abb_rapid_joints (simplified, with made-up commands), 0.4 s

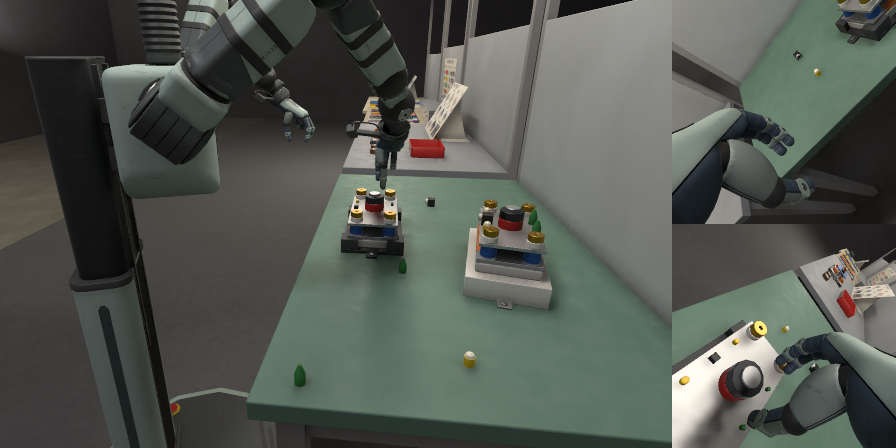R joints 138 14 26 106 -6 -20 -61, 480 -36 991, 0 0 -100, 32 95 0, 53, tips 13 7 105, 20 72 106, 5 72 106, -8 34 55. L joints 163 16 -54 127 -43 -14 -58, 372 386 1017, 1 0 -100, -94 34 -1, 37, tips 12 -15 105, 20 -64 105, 5 -64 105, -8 -34 55. Torso joints 723. Base. Camera 123 -891 1248, 26 89 -37, 96 -28 1
T_ROB_R: MoveAbsJ [137.7,14.3,26.2,106.3,-5.5,-19.9,-61.2], v10, fine, tool0;
T_ROB_R: g_MoveTo 52.7;
T_ROB_R: Set_thumb [12.7,6.5,104.6];
T_ROB_R: Set_index [20.2,71.5,105.6];
T_ROB_R: Set_middle [5.3,72.1,105.8];
T_ROB_R: Set_ring [-8.4,33.9,55.1];
T_ROB_L: MoveAbsJ [162.6,15.7,-54.3,127.1,-42.9,-14.0,-58.4], v10, fine, tool0;
T_ROB_L: g_MoveTo 37.2;
T_ROB_L: Set_thumb [12.2,-14.5,104.5];
T_ROB_L: Set_index [19.5,-64.3,105.0];
T_ROB_L: Set_middle [4.8,-64.4,105.4];
T_ROB_L: Set_ring [-8.3,-33.7,55.0];
Set_torso [723.3];
Set_base [0.0,0.0,0.0];

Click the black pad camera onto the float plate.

T_ROB_R: MoveAbsJ [137.7,14.4,26.2,106.3,-5.6,-19.8,-61.2], v80, fine, tool0;
T_ROB_R: g_MoveTo 53.0;
T_ROB_R: Set_thumb [12.8,5.7,104.6];
T_ROB_R: Set_index [20.3,71.3,105.6];
T_ROB_R: Set_middle [5.3,71.9,105.8];
T_ROB_R: Set_ring [-8.4,33.8,55.2];
T_ROB_L: MoveAbsJ [162.6,15.7,-54.4,127.2,-42.9,-14.1,-58.4], v300, fine, tool0;
T_ROB_L: Set_thumb [12.3,-14.2,104.6];
T_ROB_L: Set_index [19.5,-64.4,105.0];
T_ROB_L: Set_ring [-8.3,-33.7,54.4];
Set_base [41.2,77.3,-12.0];
